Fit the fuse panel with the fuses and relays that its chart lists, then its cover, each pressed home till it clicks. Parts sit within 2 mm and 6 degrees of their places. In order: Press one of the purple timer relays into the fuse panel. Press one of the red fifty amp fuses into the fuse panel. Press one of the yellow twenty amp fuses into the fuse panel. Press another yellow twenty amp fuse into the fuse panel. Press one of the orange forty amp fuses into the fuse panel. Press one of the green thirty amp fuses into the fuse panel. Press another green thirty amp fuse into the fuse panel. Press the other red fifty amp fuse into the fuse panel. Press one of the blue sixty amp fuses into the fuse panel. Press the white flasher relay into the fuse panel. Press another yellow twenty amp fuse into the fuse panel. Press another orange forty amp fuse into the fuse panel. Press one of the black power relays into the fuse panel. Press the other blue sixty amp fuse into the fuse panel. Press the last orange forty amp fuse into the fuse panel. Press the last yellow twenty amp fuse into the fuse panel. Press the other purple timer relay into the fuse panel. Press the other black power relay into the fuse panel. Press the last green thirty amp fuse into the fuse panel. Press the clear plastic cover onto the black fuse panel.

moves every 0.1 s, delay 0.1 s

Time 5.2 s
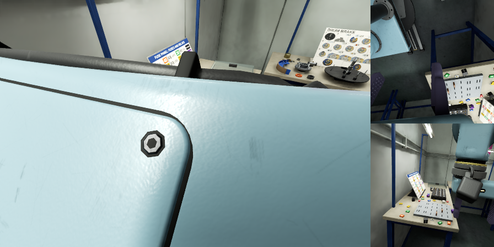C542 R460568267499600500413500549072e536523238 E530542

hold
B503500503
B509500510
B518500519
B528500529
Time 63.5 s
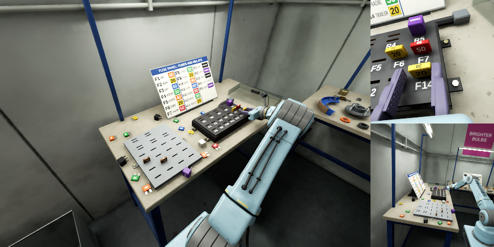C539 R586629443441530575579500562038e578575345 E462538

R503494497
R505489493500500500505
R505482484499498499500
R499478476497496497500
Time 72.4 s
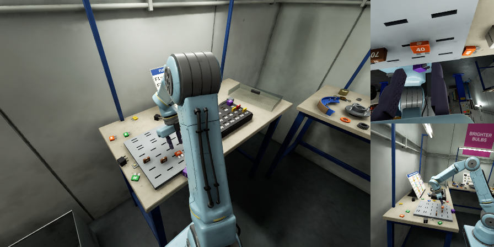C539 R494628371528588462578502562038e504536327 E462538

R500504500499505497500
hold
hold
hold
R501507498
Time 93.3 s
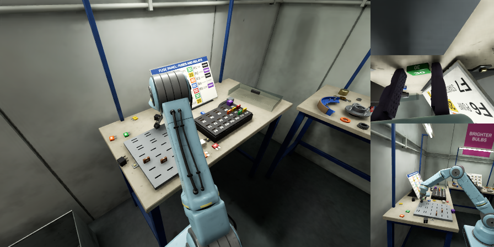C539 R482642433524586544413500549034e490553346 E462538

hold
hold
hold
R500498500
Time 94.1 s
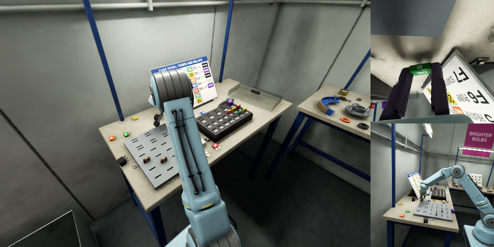C539 R483637433524587543413499550028e491551345 E462538

R524470497494521517500
R533479496490528524500
R540487496489531527500
R543490496489531528500
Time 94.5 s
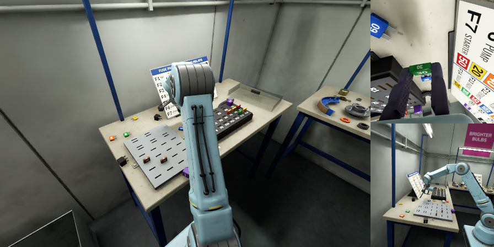C539 R494626431510596528439484577028e504546344 E462538

R547491496491529528500
R552493497493528529500
R554494498496526529500
R554495499499524529500
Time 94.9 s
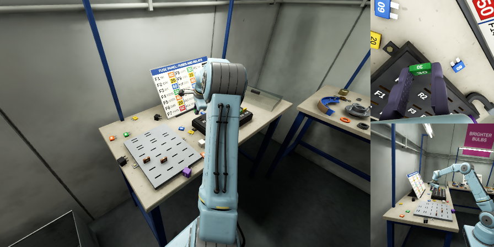C539 R516622430478596518487478597028e524546344 E462538

R552496499502526530500
R550497500503528531500
R546498501504530530500e547505484
R543499502505531529500
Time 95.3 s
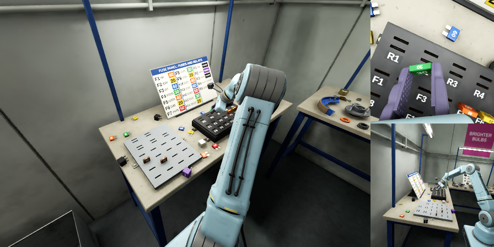C539 R538620430448578536535481592028e546547340 E462538

R539499502505530527500
R532501502505526523500
R522503502503519516500
R512504501501511509500
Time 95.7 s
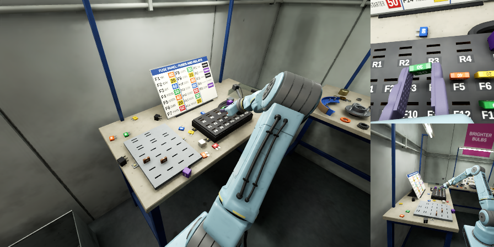C539 R554620431445553564574497567028e561549333 E462538

R504503501501505504500
hold
hold
hold
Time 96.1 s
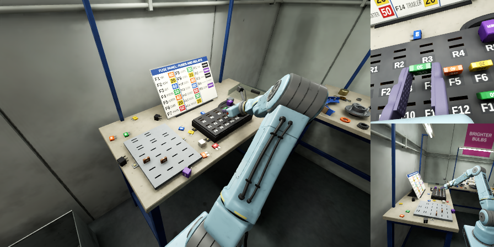C539 R556621431446550568579501561028e564550331 E462538

R500505500500499499500
R500510499
R500513500
R500512500
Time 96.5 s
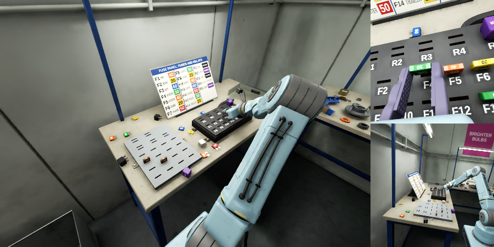C539 R556624431446550568578500562028e565551332 E462538

R500511500
R500511500
R500512500499500499500
R500513500497500498500
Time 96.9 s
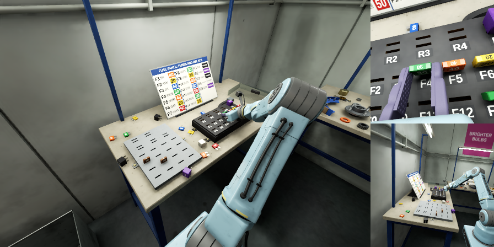C538 R556628431446550568578500562028e567553334 E462538

R500511500
hold
hold
R500503500500500499500
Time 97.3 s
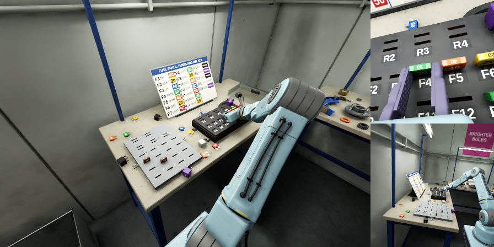C538 R556629431446551567578500562028e567554335 E462538

R500500499501500500510
hold
R500499500
hold
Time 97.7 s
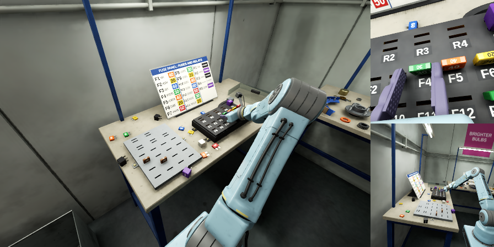C539 R556629431446550568578500562038e567554334 E462538

R500499499
R502495497
R504489494499500499500
R502483485494499496500
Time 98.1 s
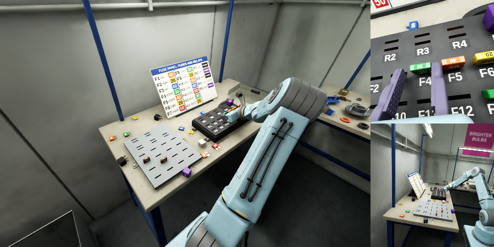C539 R556628430447550568578500562038e567553333 E462538

R497483475487498492500
R488489465478497487500
R481497456471497483500
R476503451470498481500
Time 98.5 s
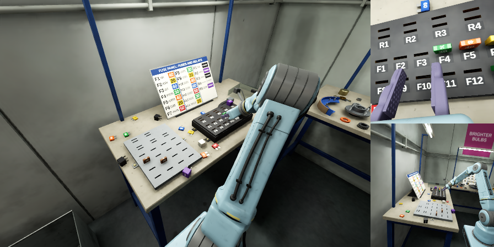C539 R553622418453572551576504564038e555543329 E462538

R474507448472499480500
R476512450475501478500e458484487
R479515454476501476500
R484518463479501477500
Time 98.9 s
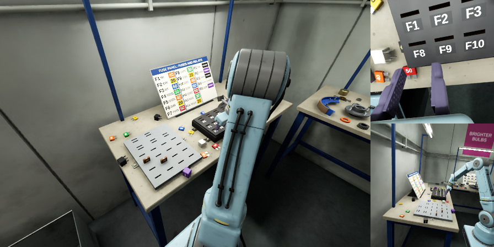C538 R543626396480597517578505563038e534534323 E462538

R488521473483500480500
R494519483488500486500
R497515492493500493500
R499508498496500498500
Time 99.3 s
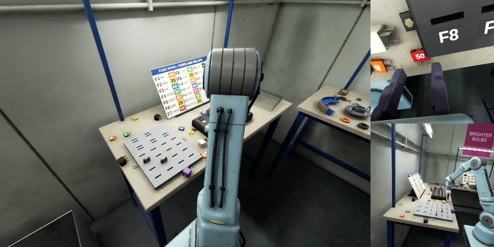C539 R539634386505600495579499562038e522533325 E462538

R499503500
hold
hold
R500507500
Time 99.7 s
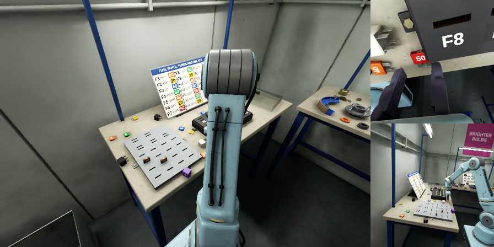C539 R538635385506600493578500562038e521534327 E462538

R500513499
R500516500
R500514499
R500510499501500501500
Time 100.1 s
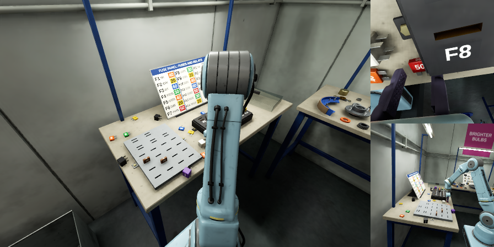C539 R538641385506600493579500562038e522536329 E462538

R500506500
R500503500500500500500
hold
hold
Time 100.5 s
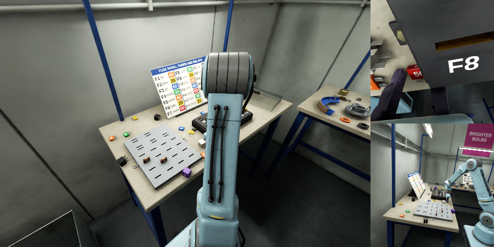C539 R539643385505600493579500562038e522536331 E462538

hold
R500500500500500500462
hold
hold
hold
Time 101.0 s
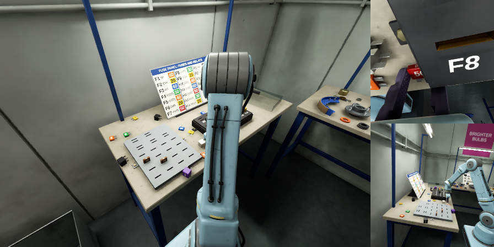C539 R539643385505600493579500562029e522536331 E462538

hold
hold
R500499500
R500493500
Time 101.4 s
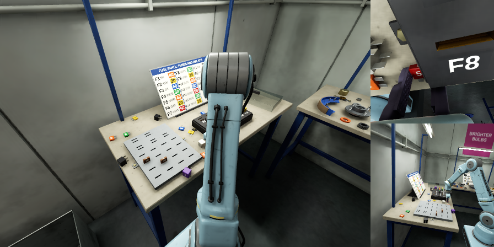C539 R539643385505600493579500562028e522536331 E462538

R500485501501500501500
R502474505504501505500
R505467509507502511500
R509471515510502519500
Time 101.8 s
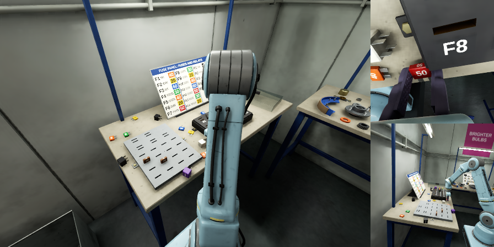C539 R539636386502600496579501561028e523534327 E462538

R513480523513502526500
R517485528516502530500e544508503
R521487533519502531500
R526488538523503530500
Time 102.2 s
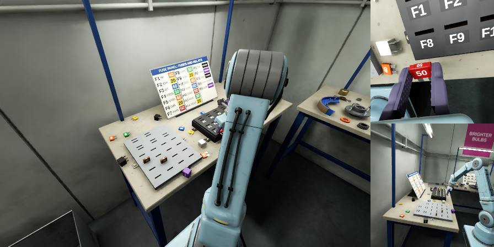C539 R544626395467593514577518561028e536534324 E462538

R530490543529505526500
R533491544533506522500
R533494543537506518500
R532497540538507515500
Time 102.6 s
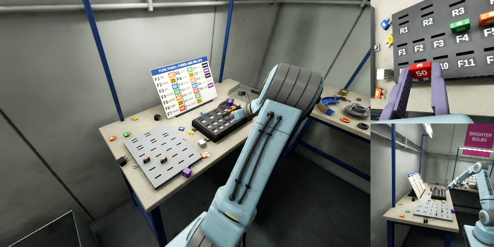C538 R556621413438561549573521565028e558544328 E462538

R528499533535508513500
R522502525528507510500e544539503
R514505516518505507500
R508505507509503504500
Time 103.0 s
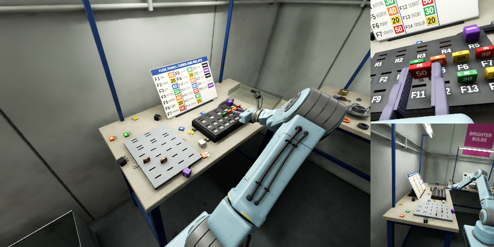C539 R568620428437517576577502564028e579560329 E462538

R502504503
hold
R499501500500500500500
hold
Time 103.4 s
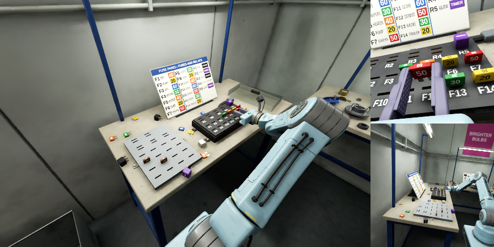C539 R570621430439509578579500562028e583565330 E462538

hold
R499506501
R499512501499499500500
R499514501
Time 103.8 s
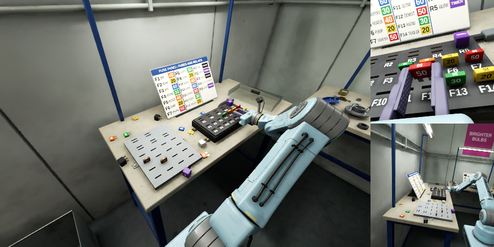C539 R570623430438509578579500562028e583565330 E462538

R499512500
R500512500
R500512500
R499512500499500499500
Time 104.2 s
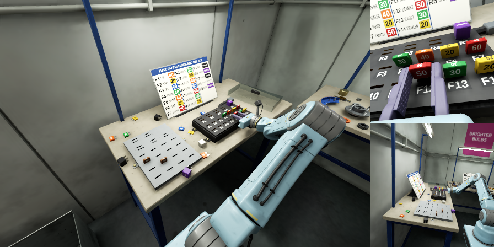C538 R570628430438509578578501562028e585569332 E462538

R499512500498500499500
R499511500
hold
hold
R499504500
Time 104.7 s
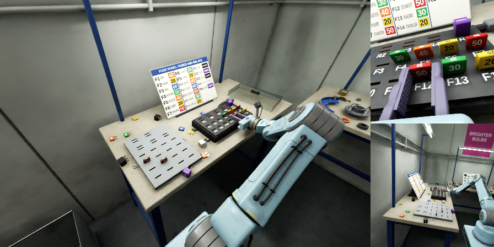C538 R570630430438508578578501562028e586570333 E462538

R499501500499500499510
R499500500
hold
hold
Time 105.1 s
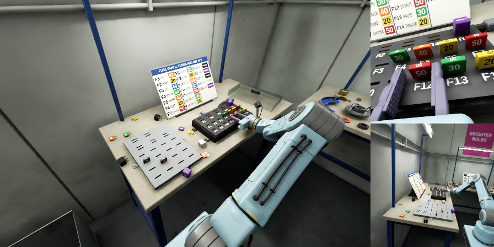C539 R570630430438509578579501562038e585570332 E462538

R500499499
R503495496
R506490492500499500500
R507483486500497497500
R504479482499494492500
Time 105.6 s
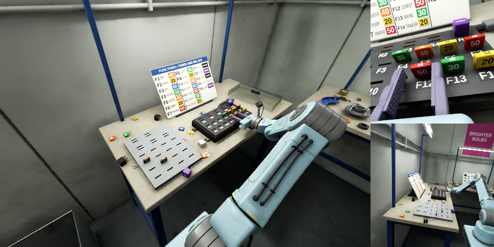C539 R571628428438510578578501562038e585568331 E462538

R489485484498487481500
R472494489497480470500
R462500492496478465500
R461502492496478464500
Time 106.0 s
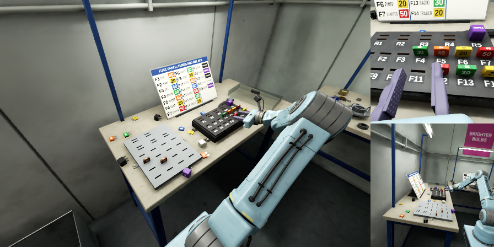C539 R566622422430530565562483576038e578558328 E462538

R459503492496478464500
R457503493497479464500
R455503492497480466500e450477501
R452503492497481468500e450480500
